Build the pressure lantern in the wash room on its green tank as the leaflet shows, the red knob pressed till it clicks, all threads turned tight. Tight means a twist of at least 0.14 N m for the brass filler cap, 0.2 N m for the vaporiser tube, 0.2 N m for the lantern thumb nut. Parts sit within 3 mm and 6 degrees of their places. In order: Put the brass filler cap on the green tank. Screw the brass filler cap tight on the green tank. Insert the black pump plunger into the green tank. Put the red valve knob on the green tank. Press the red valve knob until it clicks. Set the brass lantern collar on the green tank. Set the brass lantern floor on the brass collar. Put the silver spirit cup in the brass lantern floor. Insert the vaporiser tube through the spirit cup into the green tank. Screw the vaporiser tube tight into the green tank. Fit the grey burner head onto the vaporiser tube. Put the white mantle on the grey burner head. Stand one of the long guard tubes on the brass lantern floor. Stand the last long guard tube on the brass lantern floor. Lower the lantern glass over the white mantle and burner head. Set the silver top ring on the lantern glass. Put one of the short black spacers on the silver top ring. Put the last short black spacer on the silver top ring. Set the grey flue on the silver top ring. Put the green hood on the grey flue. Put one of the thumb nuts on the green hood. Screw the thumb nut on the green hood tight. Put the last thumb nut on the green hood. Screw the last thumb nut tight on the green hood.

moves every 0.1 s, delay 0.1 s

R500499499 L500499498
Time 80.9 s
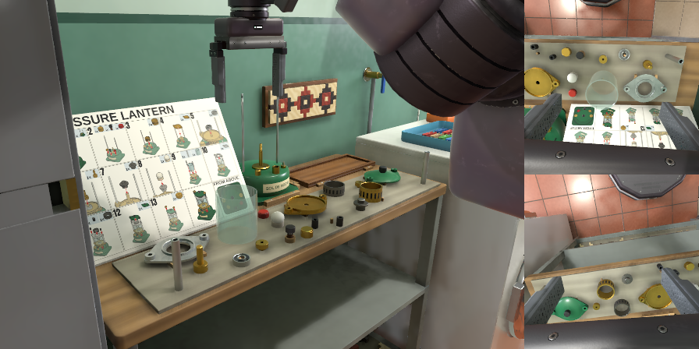C519 R589533465500600500419500441110e661451445 L494529436500600500419500441110e487450361

R500497499 L500497499
R500492498e498492501 L500492499e500493502
R500485498e498484501 L500486498e500486502
R500479498e498480501 L501479498e500481502
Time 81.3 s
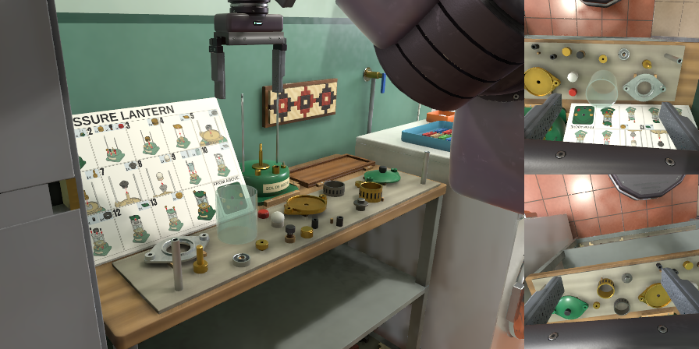C519 R589530465500600500419500441110e661449445 L494526436500600500419500441110e487448361

R501474498e498478500 L501474498e502479502
R500475499e497477499 L500475499e502479502
R500479499e497479500 L500479499e501481503
R500480499e497480501 L500481499e500481502
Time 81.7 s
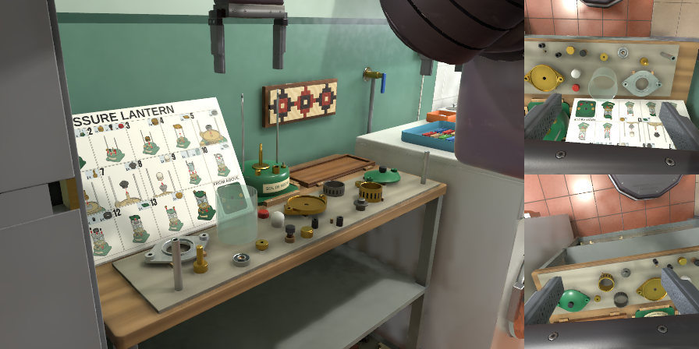C519 R589520465500600500419500441110e661440444 L494516436500600500419500441110e488439360

R500480499e498480502 L500481499e500481502
R500479498e498479501 L500479498e500480502
R500480498e497479501 L500480498e500481502
R500481498e497480501 L500480498e500481502
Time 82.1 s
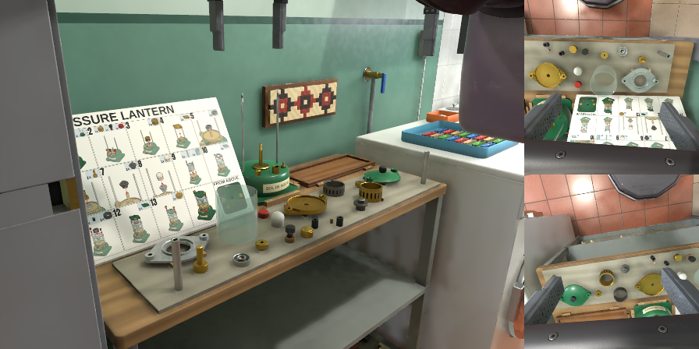C519 R589511465500600500419500441110e661431444 L494507436500600500419500441110e488430360

R500481498e497480501 L500481498e500482502
R500480499e498480501 L500481499e500481502
R500483499e498481503 L500484499e499482503
R501490499e497485504 L500490498e498487503
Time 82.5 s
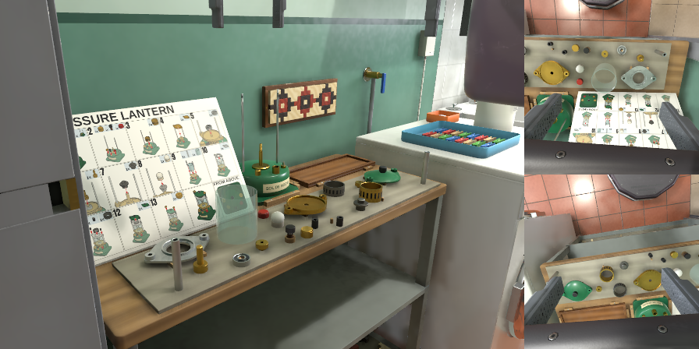C519 R589502465500600500419500441110e661422444 L494499436500600500419500441110e488421360

L500496498
R500499498
hold
hold
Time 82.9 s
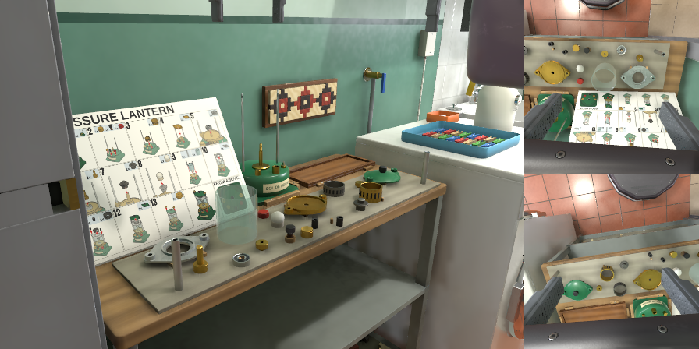C519 R589501465500600500419500441110e661419445 L494497436500600500419500441110e487418361

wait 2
R501499499
R502498501500499501500
R503497502500499502500
R505497503500499502500
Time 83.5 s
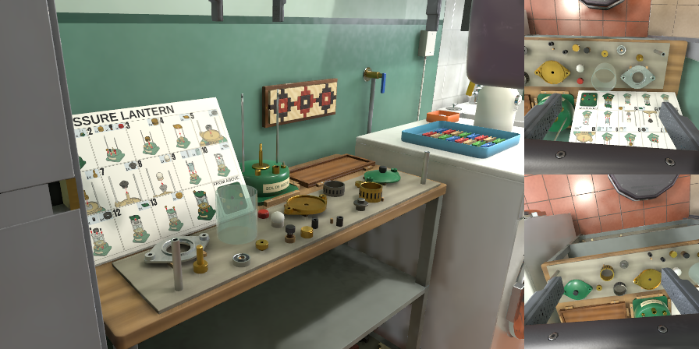C519 R589501465499600500420500441110e662419445 L494497436500600500419500441110e487418361

R507497505500498503500e508503496
R508497506500497504500e511504494
R509497506500496504500e512506495
R509497507500496505500e514508496
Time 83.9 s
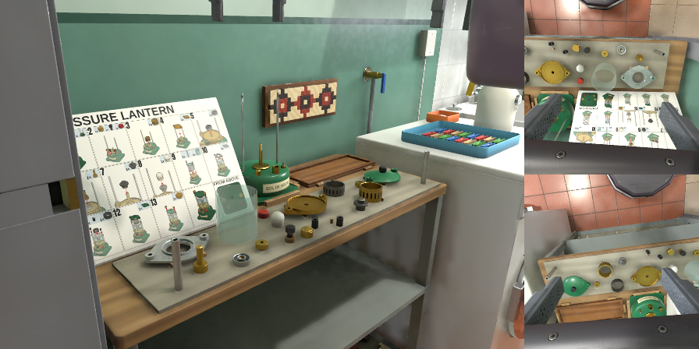C519 R592500468495600500422495438110e667421443 L494497436500600500419500441110e487418361

R510497507500495506500e516511495
R510499507500494507500e517514495
R509500506499492508500e517515495
R508501504499491509500e517518496
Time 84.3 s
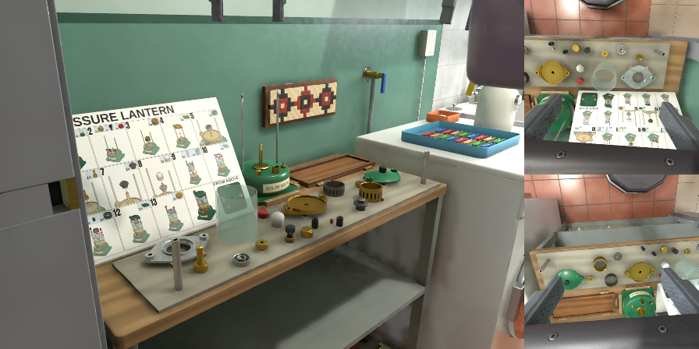C519 R596500472485599498427488432110e675427440 L494497436500600500419500441110e487418361

R506502503500490509500e517521497
R504504502501488510500e515523498
R501506501501486511500
R497507499501484512500
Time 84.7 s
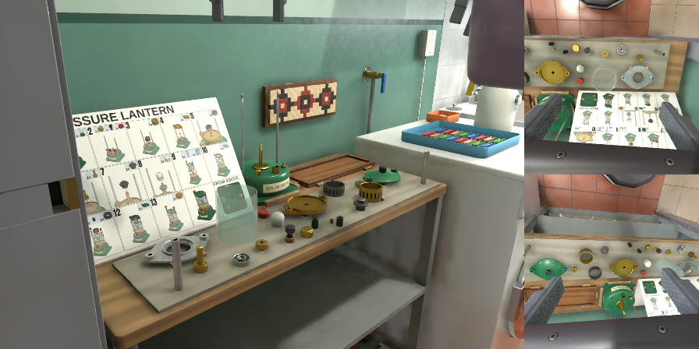C519 R599501474471596494442478421110e684437438 L494497436500600500419500441110e487418361

R494508496501483512500
R489509494502481512500e506530508
R485509492504479513500e501535512
R481509489505477513500e498534514
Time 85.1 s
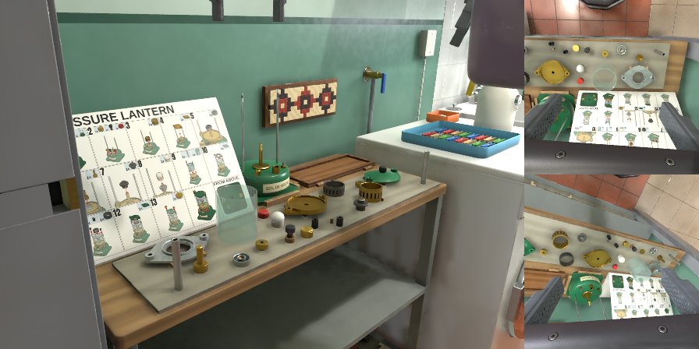C519 R596505473456589486470471409110e688451440 L494497436500600500419500441110e487418361

R477508487506475513500e494531517
R474508485506474513500e489529520
R471507482507473513500e485530520
R470505480509472513500e482527522
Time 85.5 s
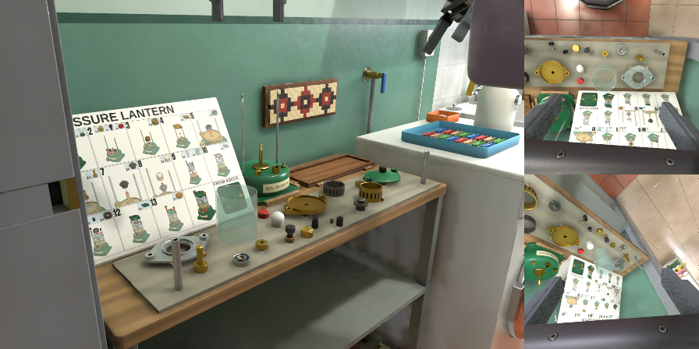C519 R586509469447580474512477403110e686464446 L494497436500600500419500441110e487418361

R469504478511470513500e478520524
R469503477512469512500e474512525
R471503477512470511500e472508524
R474504478513470510500e470504524
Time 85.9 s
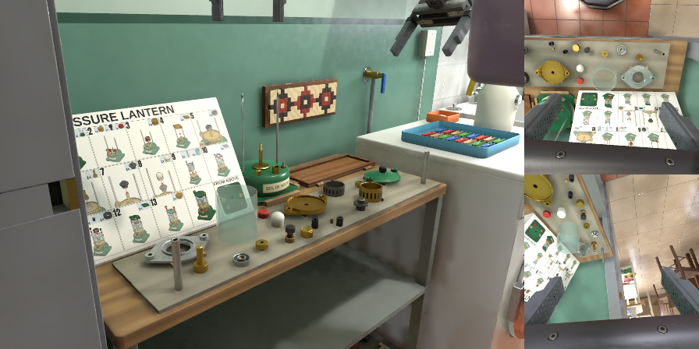C519 R572511460446575461557498418110e677472456 L494497436500600500419500441110e487418361

R477505479514470508500e468496522
R480505481515471507500e468491521
R484506485516473506500e471487517
R488508489516474505500e473484514
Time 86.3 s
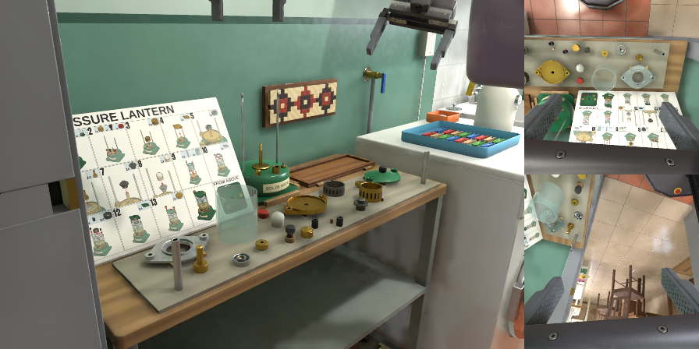C519 R562514452457578454586521454110e664471466 L494497436500600500419500441110e487418361

R491508493516475503500e473479512
R493508497516477502500e474477509
R495507501516478501500e476477507
R498507505516480499500e475474504
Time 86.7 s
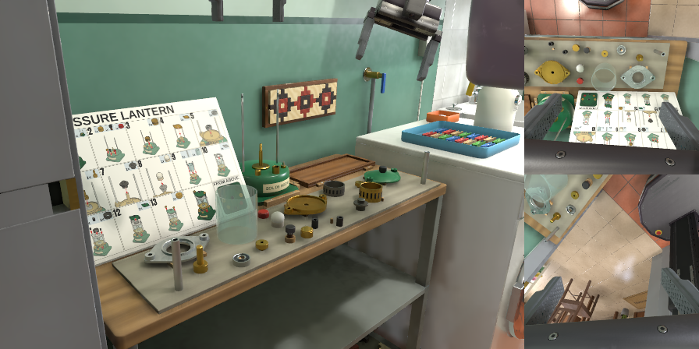C519 R557518449469587460595532497110e653462471 L494497436500600500419500441110e487418360

R501507508515481498500e479474502
R503505511515482498500e483476500
R504504513514484497500e483476498
R505502514513486496500e485476497
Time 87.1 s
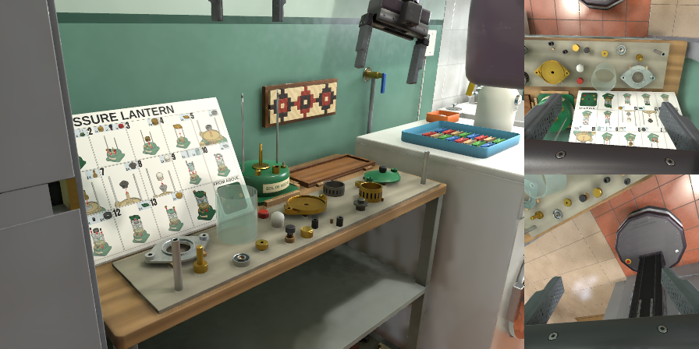C519 R557521452480594472592528529110e644451472 L494497436500600500419500441110e487418360

R506500515512487496500e488478496
R507499516511489497500e489479494
R507499515509491497500e491482494
R506498513508492496500e490484495
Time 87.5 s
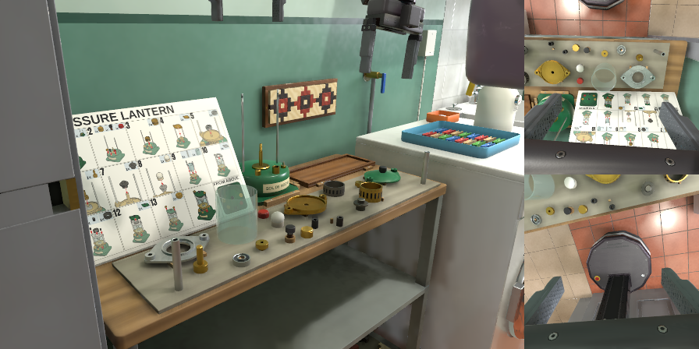C519 R559522460491599490583513554110e639441469 L494497436500600500419500441110e487418360

R506497512507493497500e491487495
R505497509506494497500e494489496
R504498506505496498500e494492497
R503498504503498499500e495495498
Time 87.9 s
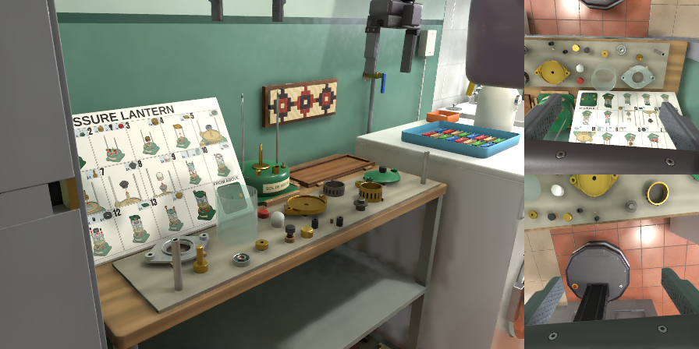C519 R562521466497600499577503564110e637435467 L494497436500600500419500441110e487418360

R502499502501499499500
hold
hold
hold
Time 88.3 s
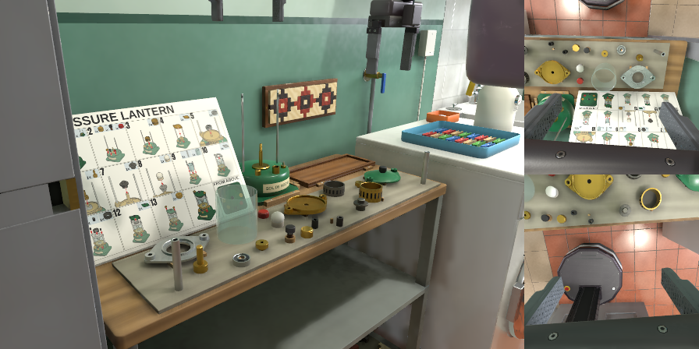C519 R563521468498600502575500566110e636433467 L494497436500600500419500441110e487418360

hold
hold
R501498497
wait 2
L500501497500505500500
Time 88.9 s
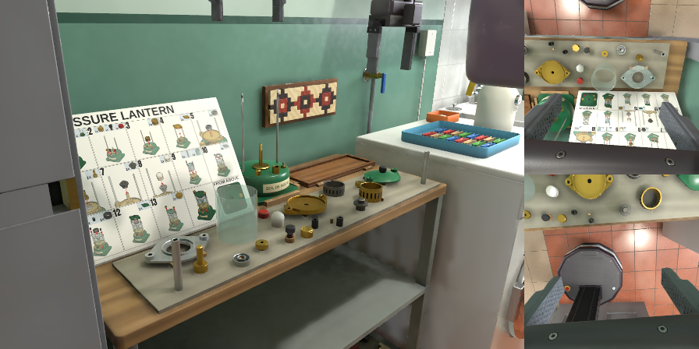C519 R563520467498600502575500566110e636433466 L494497436500600500419500441110e487418360

L498503494500512500500
L495504490500520500500
L493506488500527500500
L493507486500531500500e500497492
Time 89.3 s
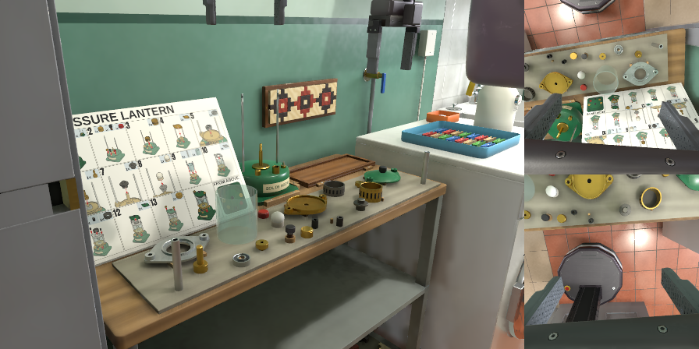C519 R563520467498600502575500566110e636433466 L492499433500600500408500461110e486418359

L493507486500533500500e501496491
L493507486500533500500e499498492
L493508486500533500500e499498493
L493508486500533500500e496502493
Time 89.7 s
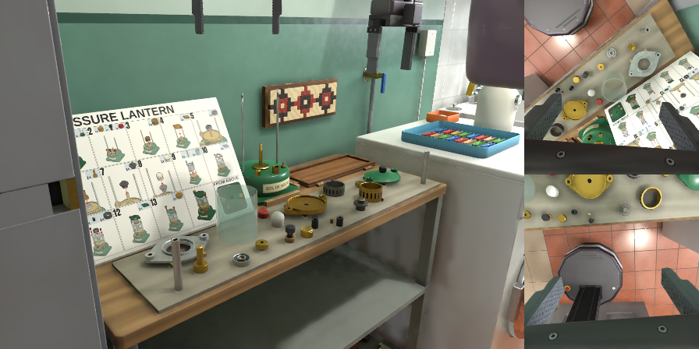C519 R563520467498600502575500566110e637433466 L489502428500600499400500504110e485416353

L493508486500533500500e492506494
L493508486499533500500e493505494
L492507486499533500500e492507494
L493507486500533501500e493506493
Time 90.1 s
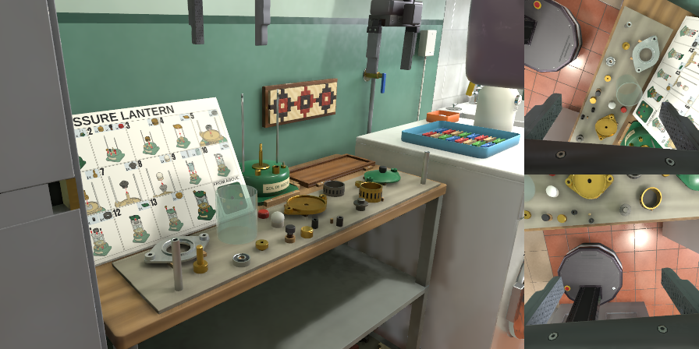C519 R563520467498600502575500566110e637433466 L485506422500600499419500558110e483417349

L493508487500533501500e492507492
L493507487500533500500e491508493
L493507486500533500500
L493508486500533501500e494506492
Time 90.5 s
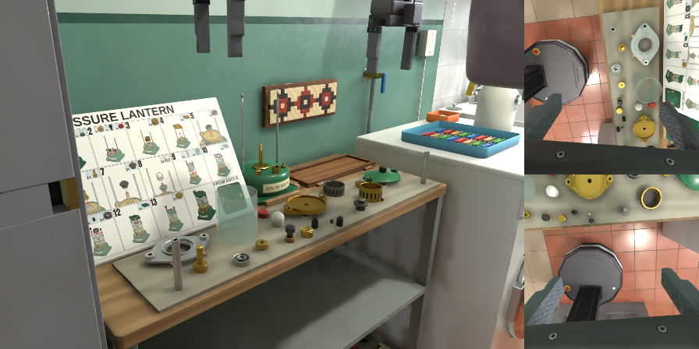C519 R563520467498600502575500566110e637433466 L482510417499600499458500591110e479421344

L493508487500533501500e493509492
L493508487500533500500
L493507487500533500500
L493507487500533501500e493509491
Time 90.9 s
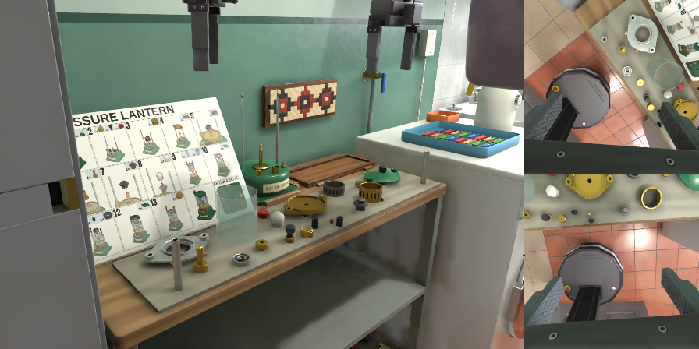C519 R563520467498600502575500566110e637434466 L478514411498600500508500600110e476423339

L493507487500533501500e492510490
L493508486500533500500e495507490
L494507487500533500500e493511490
L494507488500533501500e493512490
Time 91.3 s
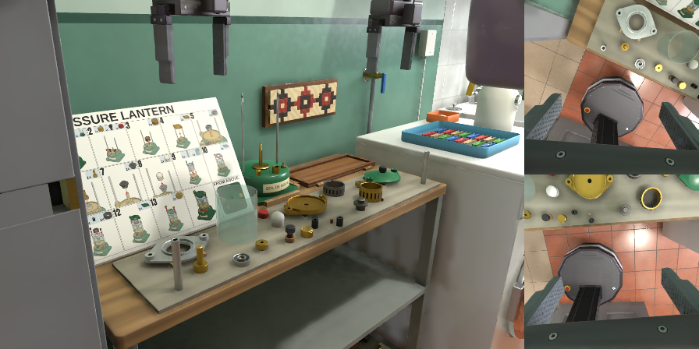C519 R563520467498600502575500566110e636433466 L475517405498600501555500583110e473427333

L494507488500530501500e496507491
L496505490500523500500
L498502494500515500500
R501500499 L500500497500507500500e497505499
